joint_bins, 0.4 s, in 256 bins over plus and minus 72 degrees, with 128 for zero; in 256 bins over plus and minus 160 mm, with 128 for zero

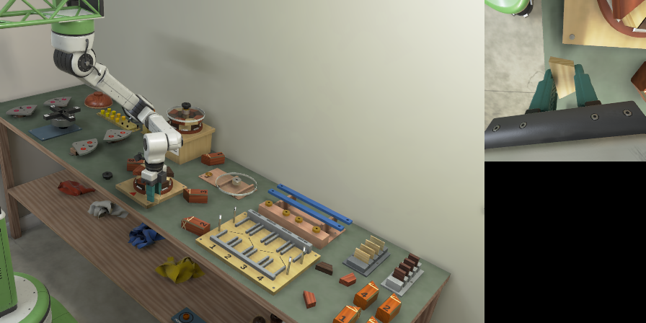R joints -8 48 105 114 -47 -96 -37, 456 -297 75, 0 0 -100, 96 29 0, 29. Torso joints 606. Base. Camera -528 -1588 1126, 66 58 -48, 70 -71 10

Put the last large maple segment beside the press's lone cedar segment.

113 135 125 139 119 123 87 54 129 128 128 128
